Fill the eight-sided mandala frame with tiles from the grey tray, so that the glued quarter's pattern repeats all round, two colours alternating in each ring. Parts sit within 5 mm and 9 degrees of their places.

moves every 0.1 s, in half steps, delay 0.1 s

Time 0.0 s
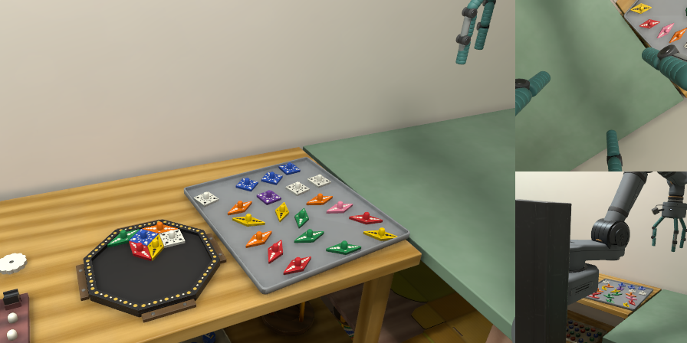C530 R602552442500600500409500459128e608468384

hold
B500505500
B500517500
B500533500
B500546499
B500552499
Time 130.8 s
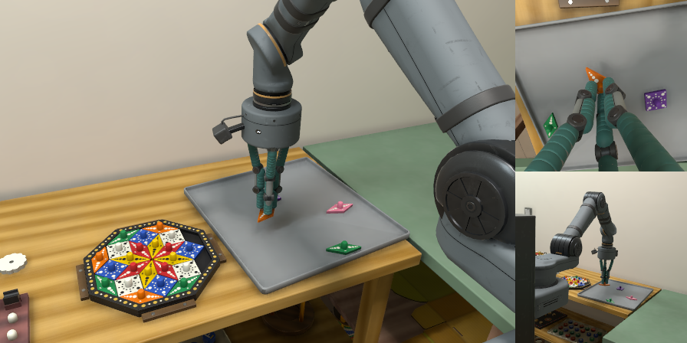C530 R504618423500600500407500537011e529507383

R438500445499466502500
R438500445500466500500
R440504444500466500500
R443508448499466502500
R450512455499470502500
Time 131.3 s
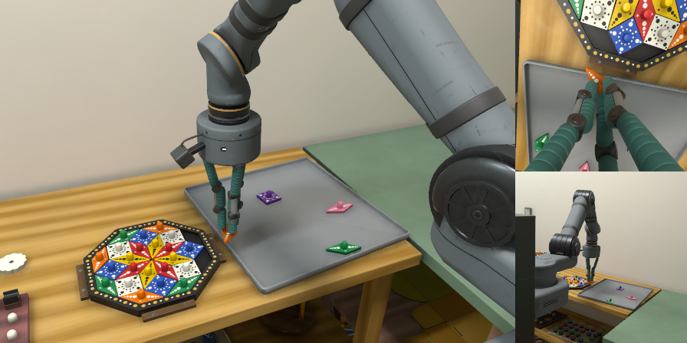C530 R488618408500600500400500505011e518506374

R461516464500476500500
R474518477500486500500
R487516490500494500500
R497512498
R498510499
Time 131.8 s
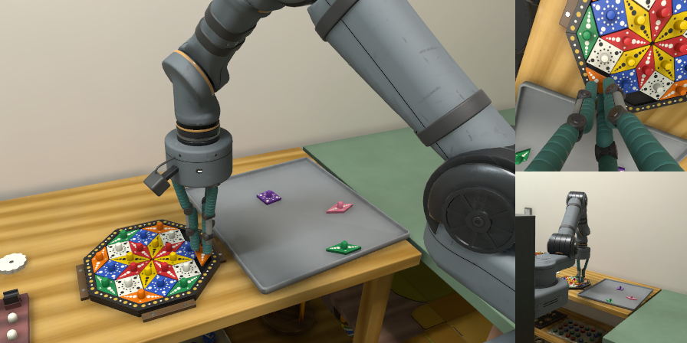C530 R480623401500600500401500489011e513509372

hold
hold
hold
hold
hold
R502508501
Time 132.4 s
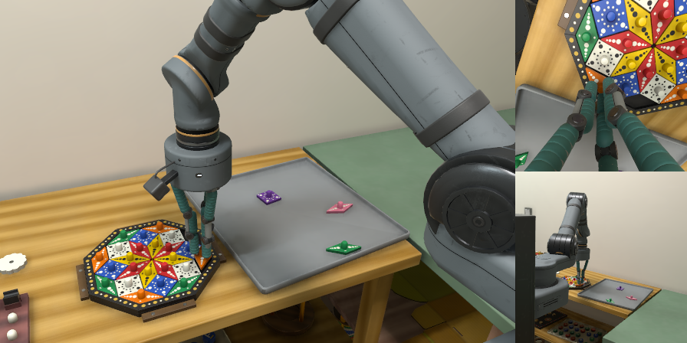C530 R480624401500600500401500489011e512509372

R500514500500498500500
R500514500
R500510500500500500507
hold
hold
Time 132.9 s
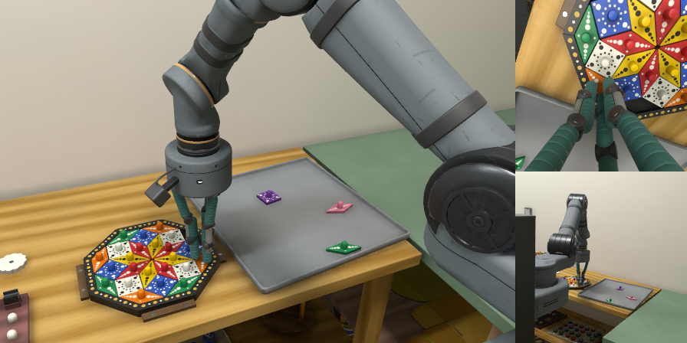C530 R480626401500600500401500488015e511511373

R500500500
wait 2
R500494500500500500504
R500484500
R504476500500502500500
R512470503500504500500
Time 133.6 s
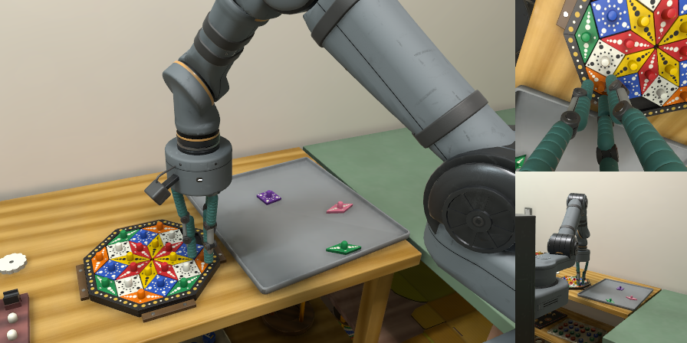C530 R480625401500600500401500489022e512510373

R531468507500512500500
R551474508500522500500
R570484513500530500500
R582492516498536499500
R588498517498538499500
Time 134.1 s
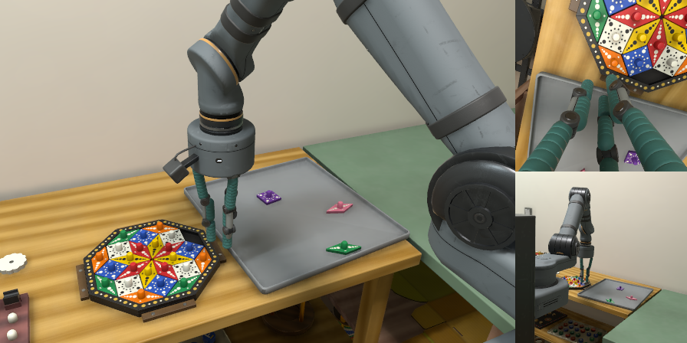C530 R493618403500600500400500508022e524501373

R588500514500538500500
R588500514500538500500
R589500515498538499500
R588500517498538499500
R588500517501538498500
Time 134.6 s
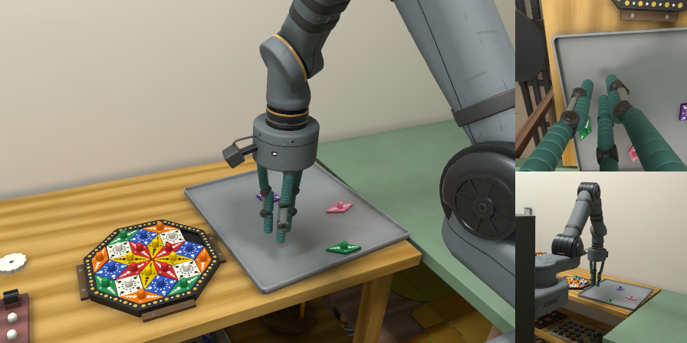C530 R517617407499600500410500543022e539497377

R588504514501538498500
R585506515498538499500
R574512513498532499500
R559516511501526498500
R536516506501516498500
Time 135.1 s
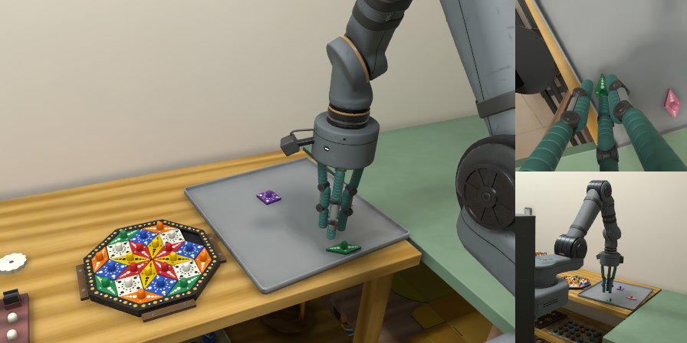C530 R540619411499600500429500570022e551496381

R517514503501508498500
R506512501
R500510500
hold
hold
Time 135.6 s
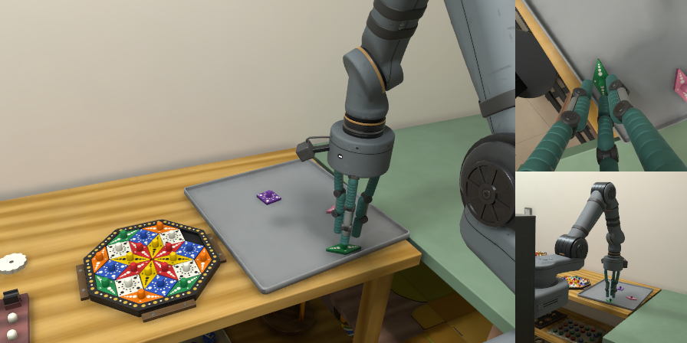C530 R543623411500600500433500575022e552498383

hold
R500512500
R500524500
R499522502
R500514500500500500487
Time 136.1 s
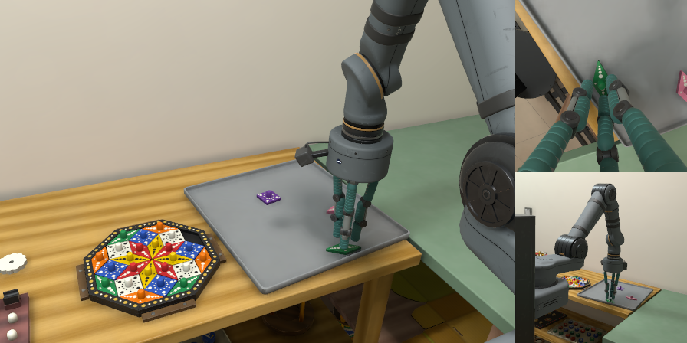C530 R543626411500600500433500574022e551500385

R500506500
R500504500
hold
hold
hold
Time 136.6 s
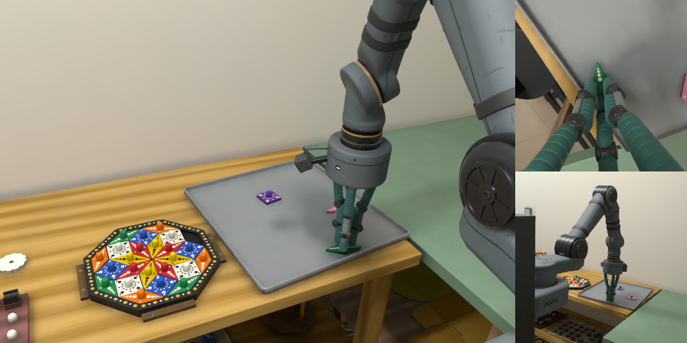C530 R543627412500600500433500574011e551500386

R500500500500500500497
hold
hold
R500492500
R500484500
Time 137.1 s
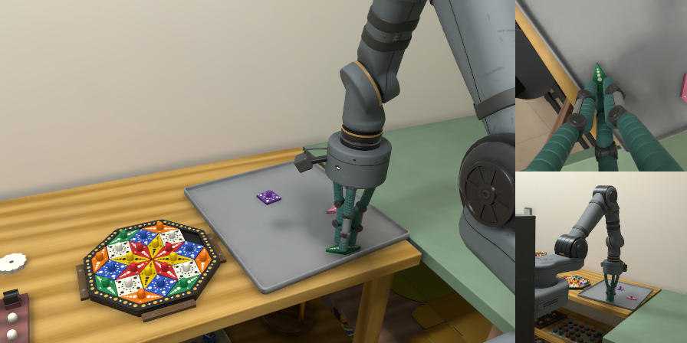C530 R543627412500600500433500574011e551500386

R496476500500502500500
R486468500500504500500
R466466502500512500500
R444472503500522500500
R422482504498530499500
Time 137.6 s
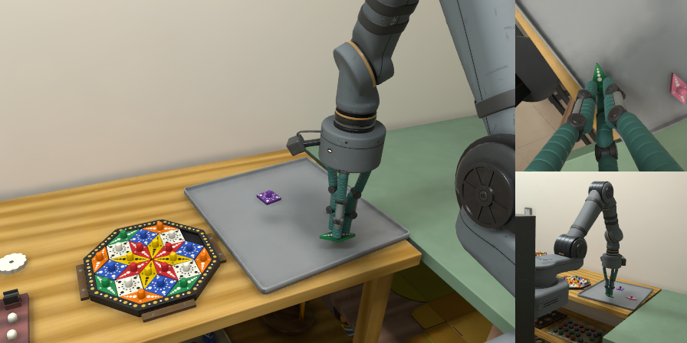C530 R536619412500600500441500581011e548496380

R409492507498534499500
R401498507500536500500
R403500505501536503500
R403500505501538503500
R403500505500538500500
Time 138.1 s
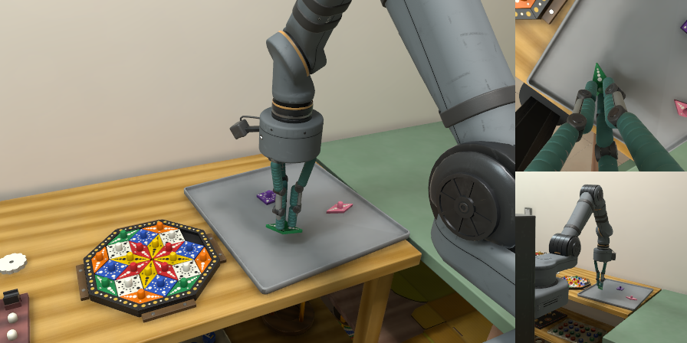C530 R510618414500600500471500596011e531501379

R400500506500536500500
R401500507502536501500
R404502507502536501500
R407508506502536501500
R419514506502532501500
